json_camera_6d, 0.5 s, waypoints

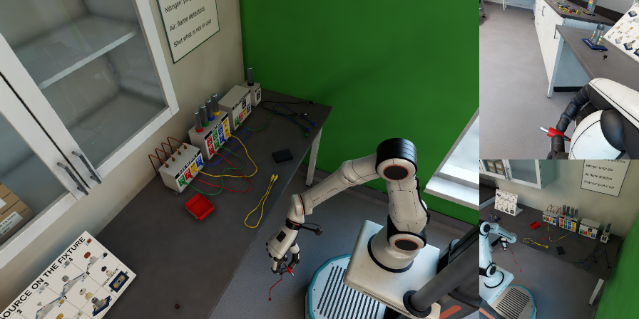R 201 458 1180, 25 86 45, -87 40 -29, 0, tips 26 52 154, 26 80 156, 9 64 89, -14 61 80, -31 59 72. Base. Camera 2049, -7 -67 -73
{"arm": {"position": [0.201, 0.458, 1.180], "rotation": [0.425, 0.320, -0.847, -0.871, 0.401, -0.285], "gripper": 0.000, "thumb": [0.026, 0.052, 0.154], "index": [0.026, 0.080, 0.156], "middle": [0.009, 0.064, 0.089], "ring": [-0.014, 0.061, 0.080], "little": [-0.031, 0.059, 0.072]}, "base": [0.000, 0.000, 0.000]}

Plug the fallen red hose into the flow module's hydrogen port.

{"arm": {"position": [0.200, 0.458, 1.180], "rotation": [0.425, 0.321, -0.847, -0.871, 0.401, -0.285], "gripper": 0.000, "thumb": [0.027, 0.067, 0.147], "index": [0.029, 0.066, 0.149], "middle": [0.009, 0.064, 0.089], "ring": [-0.014, 0.061, 0.079], "little": [-0.031, 0.059, 0.072]}, "base": [0.000, 0.000, 0.000]}
